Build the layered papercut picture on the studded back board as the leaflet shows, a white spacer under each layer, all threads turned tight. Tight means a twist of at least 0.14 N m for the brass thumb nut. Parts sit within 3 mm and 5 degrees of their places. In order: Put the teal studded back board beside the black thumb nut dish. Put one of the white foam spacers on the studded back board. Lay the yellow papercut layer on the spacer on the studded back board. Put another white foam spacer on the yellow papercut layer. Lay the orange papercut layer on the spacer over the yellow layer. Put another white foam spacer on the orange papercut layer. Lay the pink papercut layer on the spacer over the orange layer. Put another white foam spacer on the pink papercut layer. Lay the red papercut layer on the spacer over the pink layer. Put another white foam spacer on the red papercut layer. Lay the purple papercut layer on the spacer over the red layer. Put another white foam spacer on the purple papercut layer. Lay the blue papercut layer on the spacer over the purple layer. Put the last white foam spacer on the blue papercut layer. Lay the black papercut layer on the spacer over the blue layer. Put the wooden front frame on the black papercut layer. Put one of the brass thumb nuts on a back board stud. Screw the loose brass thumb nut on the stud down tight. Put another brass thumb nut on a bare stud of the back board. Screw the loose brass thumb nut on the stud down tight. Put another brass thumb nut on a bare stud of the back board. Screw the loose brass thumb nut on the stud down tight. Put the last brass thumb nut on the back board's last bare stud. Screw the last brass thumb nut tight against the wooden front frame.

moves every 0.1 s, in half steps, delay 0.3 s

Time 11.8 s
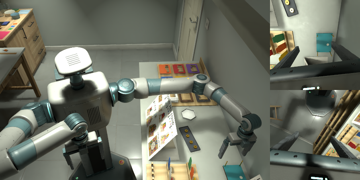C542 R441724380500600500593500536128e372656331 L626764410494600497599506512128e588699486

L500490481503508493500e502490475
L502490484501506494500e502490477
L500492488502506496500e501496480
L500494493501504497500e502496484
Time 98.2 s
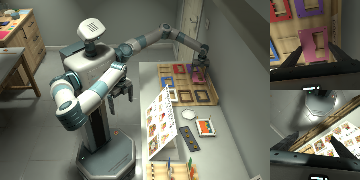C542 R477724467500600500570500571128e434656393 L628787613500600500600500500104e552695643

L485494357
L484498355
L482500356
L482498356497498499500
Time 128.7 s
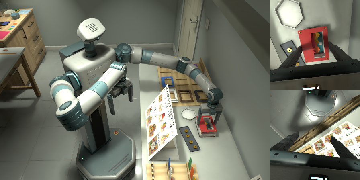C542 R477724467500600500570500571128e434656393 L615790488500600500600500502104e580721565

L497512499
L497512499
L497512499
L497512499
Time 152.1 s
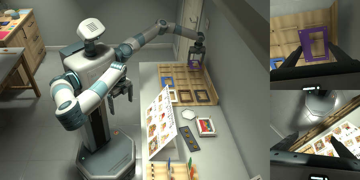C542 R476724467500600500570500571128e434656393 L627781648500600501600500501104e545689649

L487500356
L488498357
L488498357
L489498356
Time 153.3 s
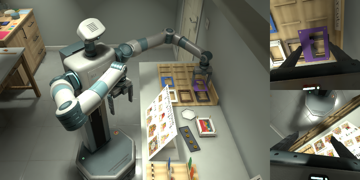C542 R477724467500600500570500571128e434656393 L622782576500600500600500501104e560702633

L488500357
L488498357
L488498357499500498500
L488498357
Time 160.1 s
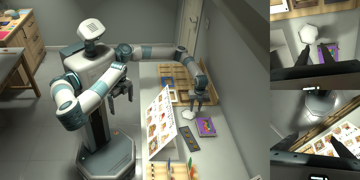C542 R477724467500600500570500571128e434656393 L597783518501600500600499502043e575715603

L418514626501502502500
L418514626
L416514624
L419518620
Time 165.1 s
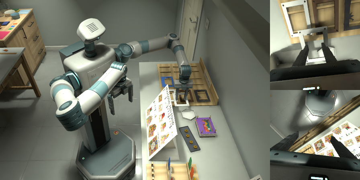C542 R477724467500600500570500571128e434656393 L581784540499600500600501501051e566708623

L569492383
L569492383
L569492383499498498500
L567494384e521508364
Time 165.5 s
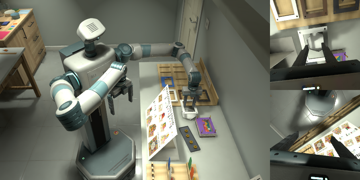C542 R477724467500600500570500571128e434656393 L593784521499600500600501501051e575715604

L567498384
L563502392
L553506410
L540508433
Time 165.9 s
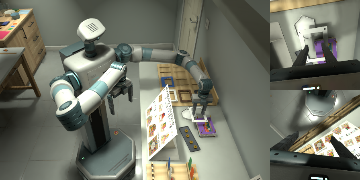C542 R477724467500600500570500571128e434656393 L606783499498600500600502502051e580719577

L522506461
hold
hold
hold
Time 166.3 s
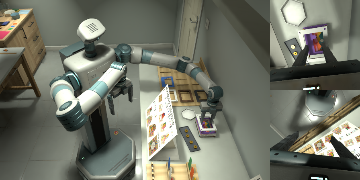C542 R477724466500600500570500571128e434656393 L615784484499600500600501502051e580719561

L498498501
hold
L498498504502500499500
L498498508
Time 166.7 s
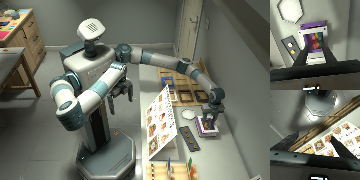C542 R477724467500600500570500571128e434656393 L616784483500600500600500502051e580719560

L496496512
L497496514
L498496516
L498498516
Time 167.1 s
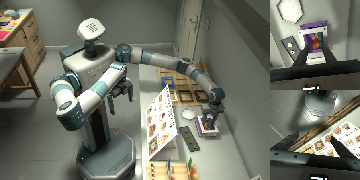C542 R477724466500600500570500571128e434656393 L616785483500600500600500502051e580719561

L497498514
L496500512
L498500511
L498500511
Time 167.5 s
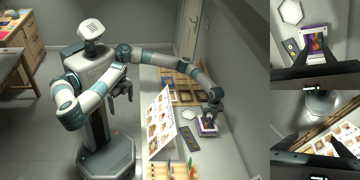C542 R477724467500600500570500571128e434656393 L616785486500600500600500502051e580719563

L498500508
L497500507
L497502502
L497506502
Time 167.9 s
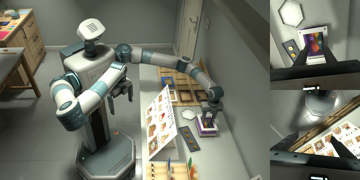C542 R477724467500600500570500571128e434656393 L616785488500600500600500502051e580720565

L496510501
L496512501
L497512499
L498510501
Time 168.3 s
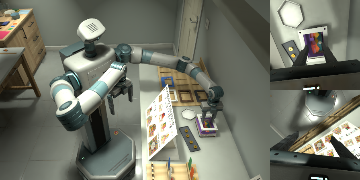C542 R477724467500600500570500571128e434656393 L616786488500600500600500502051e580720565

L498510501
L498510501
L497512499
L497512499
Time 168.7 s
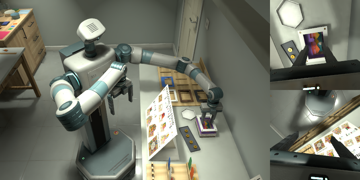C542 R477724467500600500570500571128e434656393 L616788488500600500600500502051e580721565

L497512499
L496510501
L496510501
L496510501
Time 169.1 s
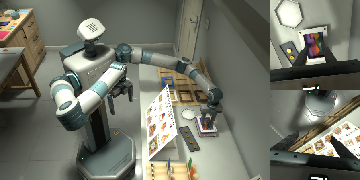C542 R477724467500600500570500571128e434656393 L616791488500600500600500502051e579722565

L497508499
L497504499
hold
hold
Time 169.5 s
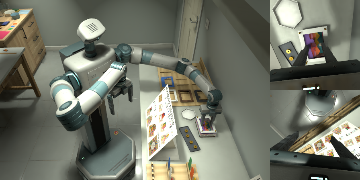C542 R477724467500600500570500571128e434656393 L616793488500600500600500502051e579723565

L497498499500500500492
hold
hold
L498484501
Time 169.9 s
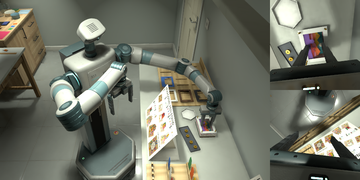C542 R477724467500600500570500571128e434656393 L616794488500600500600500502051e579724565

L497462502500500500540
L491440515500500500540e507470514
L482428538500500500540
L470440570500500500530
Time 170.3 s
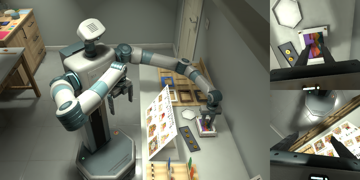C542 R477724467500600500570500571128e434656393 L616792488500600500600500502055e579723565

L458464600
L449490619500500500500
L446504629
L442508631
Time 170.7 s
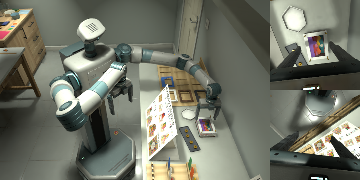C542 R476724466500600500570500571128e434656393 L612782497500600500600500502113e580718576

L444508633
L444508633
L444508633
L442510631
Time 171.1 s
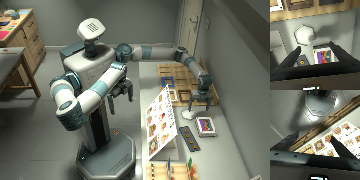C542 R477724467500600500570500571128e434656393 L603783519501600500600499502113e576716600

L442508631
L445508632
L445508632501502502500
L445508632
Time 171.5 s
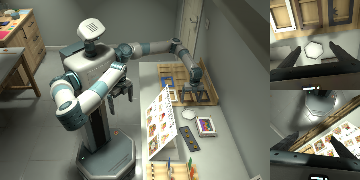C542 R477724467500600500570500571128e434656393 L595785541501600500600499502113e567710621

L444508630
L444508630
L444508630e415420582
L444508630e412422574
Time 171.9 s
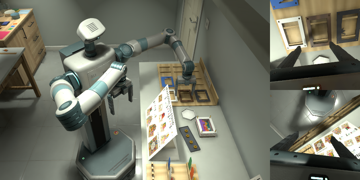C542 R477724467500600500570500571128e434656393 L586787563501600500600499501113e556698639

L444508630
L444508630
L444508630
L446510629
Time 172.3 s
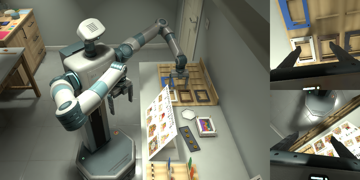C542 R477724467500600500570500571128e434656393 L577789584500600500600500501113e541684652

L448516625e423442532
L457524605e440462525
L468534576
L481530544500502500500
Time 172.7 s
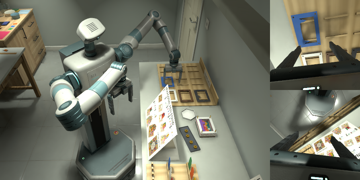C542 R477724467500600500570500571128e434656393 L569791603500600500600500501113e530674657

L489520519
hold
hold
hold
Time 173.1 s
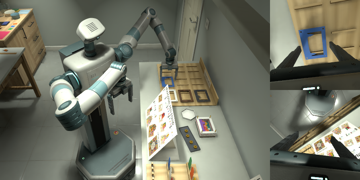C542 R477724467500600500570500571128e434656393 L565796616500600500600500500113e523670660

hold
L496506498
L497516495
L497522495
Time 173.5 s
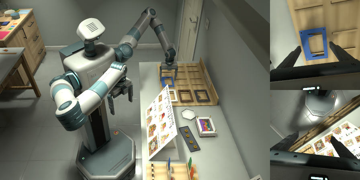C542 R476724467500600500570500571128e434656393 L564796616500600500600500500113e523670660

L498522497
L497514499
hold
hold
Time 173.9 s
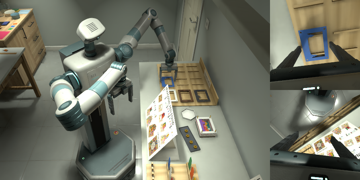C542 R477724467500600500570500571128e434656393 L564799615500600500600500500113e524671660

hold
L497498499500498500488
hold
hold
hold
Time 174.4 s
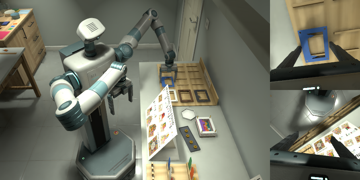C542 R477724467500600500570500571128e434656393 L564801615500600500600500500113e525672660

L497494499
L497482499500502500496
L498468501
L498458501
L497456499
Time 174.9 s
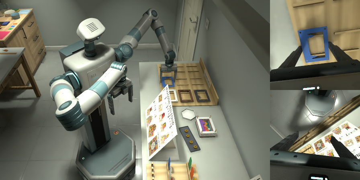C542 R477724467500600500570500571128e434656393 L564801615500600500600500501104e525672660

L497468499
hold
hold
hold
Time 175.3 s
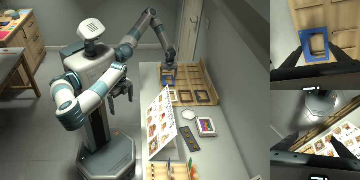C542 R477724467500600500570500571128e434656393 L564794615500600500600500500104e522668660

hold
hold
L504494481
L514492455e526524492
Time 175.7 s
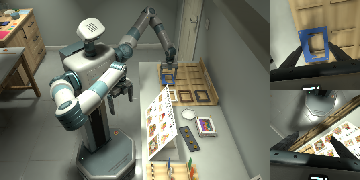C542 R477724467500600500570500571128e434656393 L564793615500600500600500500104e522668660

L528490419e549542484
L540488393500498500500e567558478
L548486376
L550484369
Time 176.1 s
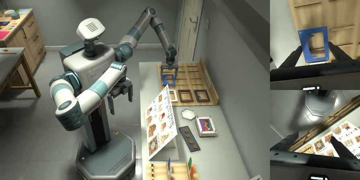C542 R476724467500600500570500571128e434656393 L566793611500600500600500500104e523669660

L550484364
L548484366
L548484366
L548484366
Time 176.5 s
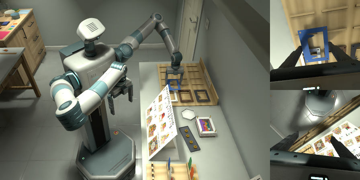C542 R477724467500600500570500571128e434656393 L575790588499600500600501501104e539682653

L551484366
L550484364
L550484364
L548484366
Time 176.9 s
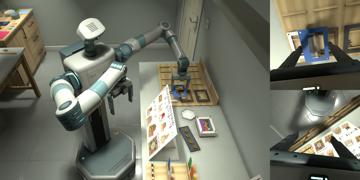C542 R477724467500600500570500571128e434656393 L582788569499600500600501501104e550692645

L550484364e570562380
L548486366
L550486364
L548488366
